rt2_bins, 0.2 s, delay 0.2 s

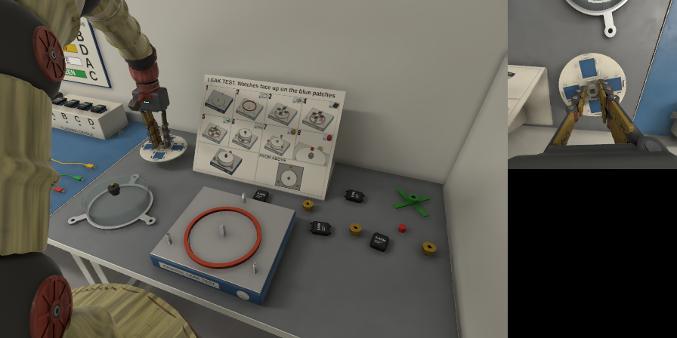R 599 498 852, 0 0 -100, -34 94 0, 25. Base. Camera 66 -241 1393, 65 45 -61, 56 -83 -3

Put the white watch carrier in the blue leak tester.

0 100 105 138 129 127 122 255 128 128 128
